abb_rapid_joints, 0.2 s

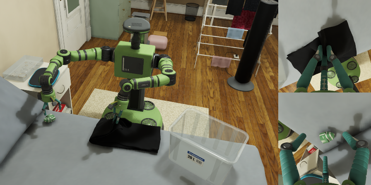R joints 100 60 -104 68 -83 86 -72, 525 -451 124, 0 0 -100, 98 -18 0, 102. L joints 102 16 -96 78 90 -73 -116, 588 3 187, 30 -15 -94, -2 -99 15, 13. Torso joints 375. Camera 1692 281 1222, -80 -11 -58, -18 98 6
T_ROB_R: MoveAbsJ [99.7,59.6,-104.2,67.8,-83.1,86.4,-72.3], vmax, fine, tool0;
T_ROB_R: g_MoveTo 102.0;
T_ROB_L: MoveAbsJ [101.6,16.0,-96.3,78.2,90.2,-73.4,-116.4], vmax, fine, tool0;
T_ROB_L: g_MoveTo 13.2;
Set_torso [375.4];

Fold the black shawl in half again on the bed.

T_ROB_R: MoveAbsJ [99.7,59.6,-104.2,67.8,-83.2,86.5,-72.3], vmax, fine, tool0;
T_ROB_L: MoveAbsJ [100.8,21.1,-99.4,78.7,91.1,-77.1,-121.8], vmax, fine, tool0;
T_ROB_L: g_MoveTo 8.0;
